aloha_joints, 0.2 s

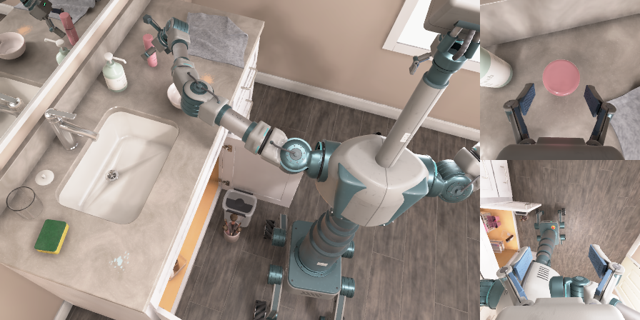R joints 155 38 -107 104 -41 100 -116, 353 -147 1218, 0 0 -100, 0 -100 0, 96. L joints 121 72 -121 55 -112 64 -126, 513 813 986, 24 59 -77, 91 -41 -3, 86. Torso joints 285. Base. Camera -569 359 2046, 52 3 -85, 15 -99 6
[2.116, 1.249, -2.111, 0.954, -1.954, 1.122, -2.204, 0.89, 2.699, 0.655, -1.861, 1.809, -0.709, 1.752, -2.027, 1.00, 0.285, 0.000, 0.000, 0.000]

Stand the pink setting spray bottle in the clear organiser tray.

[2.047, 1.201, -2.100, 0.825, -1.892, 1.053, -2.258, 0.79, 2.699, 0.656, -1.861, 1.810, -0.709, 1.753, -2.027, 1.00, 0.285, 0.000, 0.000, 0.000]
